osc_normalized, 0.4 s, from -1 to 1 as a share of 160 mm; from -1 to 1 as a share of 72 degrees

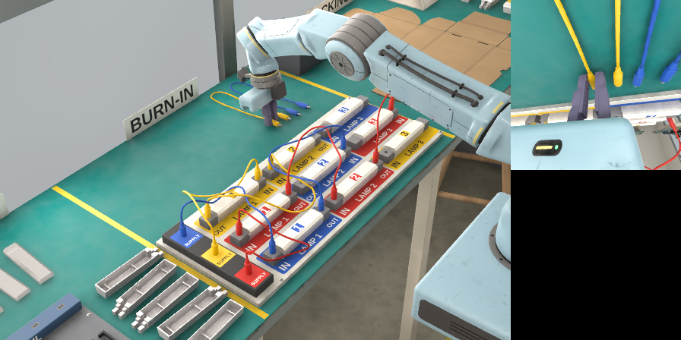R 727 -88 815, -17 0 -99, 0 -100 0, 10. Base. Camera -181 1002 1750, 53 -59 -61, -77 -64 -4

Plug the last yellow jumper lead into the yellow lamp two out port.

[-0.047, 0.017, 0.016, 0.000, 0.000, 0.073, 0.99, 0.000, 0.000, 0.000]
